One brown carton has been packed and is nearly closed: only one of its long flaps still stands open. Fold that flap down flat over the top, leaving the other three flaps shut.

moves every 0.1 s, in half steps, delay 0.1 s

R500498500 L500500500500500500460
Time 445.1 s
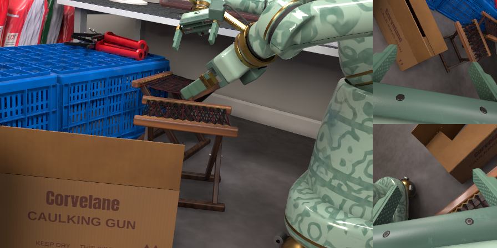C518 R507543588489563423414533540110e584504636 L509537455455555570558458570110e603486430

L491512505497498500460
L474532513492496499460
L455554524484494500460
L442572530479494499460
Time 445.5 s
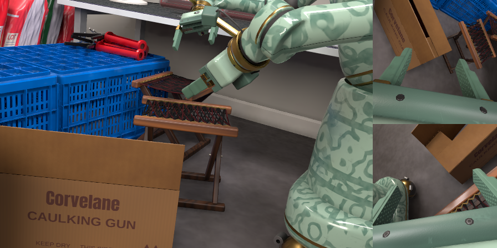C518 R507543588489563423414533540110e584504636 L505542457454558567556461573053e601488430

L437578531477492498462
L436582532476490499500e444552507
L434582533476490499500e440556515
L434580533476490499500e437556521
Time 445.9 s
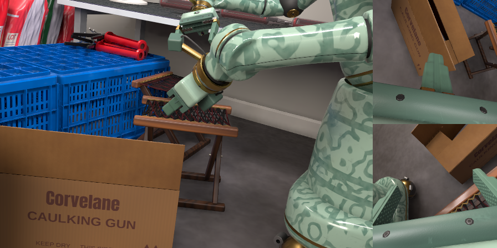C518 R507543588489563423414533540110e584504636 L491560465450568554551473582000e590498430

L436580532476490499500e436558529
L436580532476492499500e436562542
L436580532476492499500
L436578532476490499500
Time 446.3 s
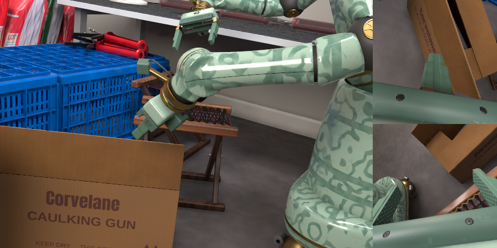C518 R507543588489563423414533540110e584504636 L476577472448576538546487588000e576511437

R502500499 L445568527480490498500
L456554523483494498500
L474532513489496499500
L491512505
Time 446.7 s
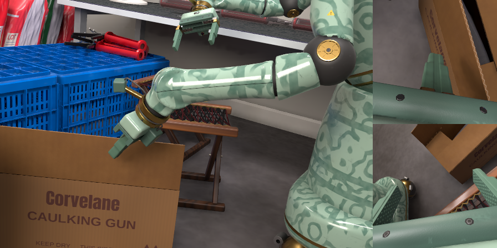C518 R507543588489563423414533540110e584504636 L465590478446581525541499591000e563521449

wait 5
L502498499
hold
hold
L500498503
L501502523500506500500
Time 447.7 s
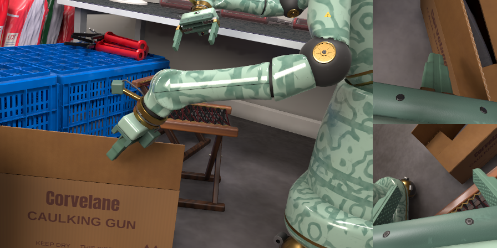C518 R507543588489563423414533540110e584504636 L465591478446581523540500592000e562522451

L498504545500514500500
L498506558500518500500
L499508562500518500500
L498510564501520502500
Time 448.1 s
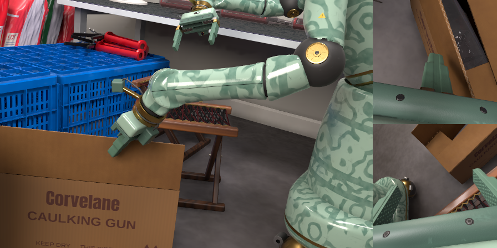C518 R507543588489563423414533540110e584504636 L464592486449581528548500588000e559523453

L498512564503520500500
L498520561502518499500
L498528558500516500500
L500536551501514502500
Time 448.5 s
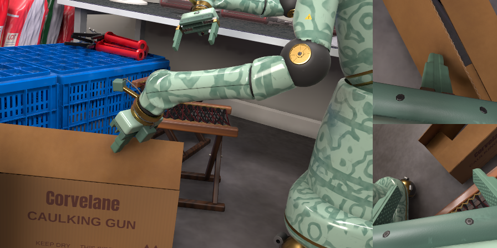C518 R507543588489563423414533540110e584504636 L464596500453581535560500580000e554525457

L501542543501512502500
L501544533500510500500
L499544524500508500500
L500536516
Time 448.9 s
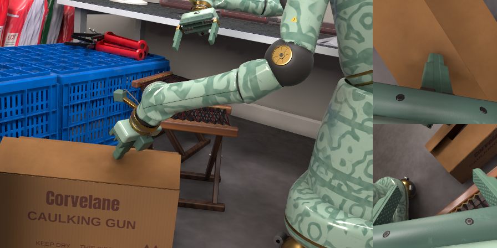C518 R507543588489563423414533540110e584504636 L464605509456581539567500574000e548527464

L501528507
L501522504500502500500
L501518502
L501512502
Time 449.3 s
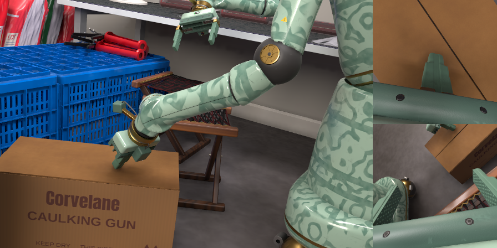C518 R507543588489563423414533540110e584504636 L464612511457581540568500573000e544527468

hold
hold
hold
L503490500
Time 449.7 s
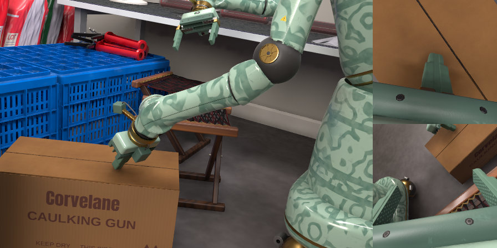C518 R507543588489563423414533540110e584504636 L464612511457580541569500573000e544527468

L506464501499500498540e526502484
L512430498500500500540e539498468
L525416493499500498540
L538416490499500498540
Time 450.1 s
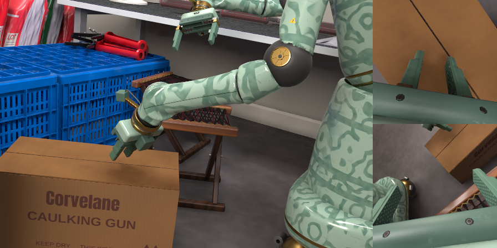C518 R507543588489563423414533540110e584504636 L466602511457581540569500572043e549527464

L544420487497500497540
L541438490497500497537
L532458492
L519478495
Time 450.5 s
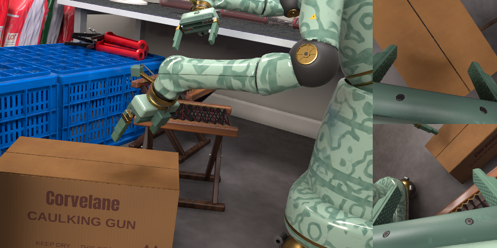C518 R507543588489563423414533539110e584504636 L474587509459582539569500573109e558524454

L507492499
hold
hold
hold
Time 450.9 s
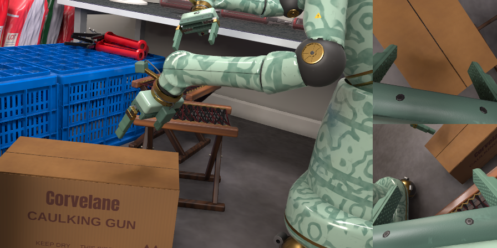C518 R507543588489563423414533539110e584504636 L476586509459582539569500573109e560523452

hold
hold
hold
hold
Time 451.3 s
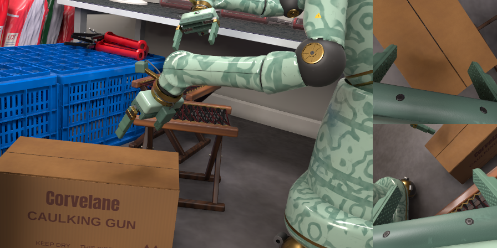C518 R507543588489563423414533540110e584504636 L476586509459582539569500573109e560523452

hold
hold
hold
hold
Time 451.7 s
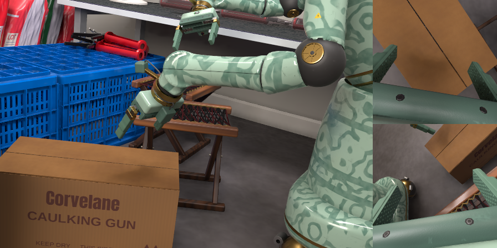C518 R507543588489563423414533540110e584504636 L476586509459582539569500573109e560523452

done
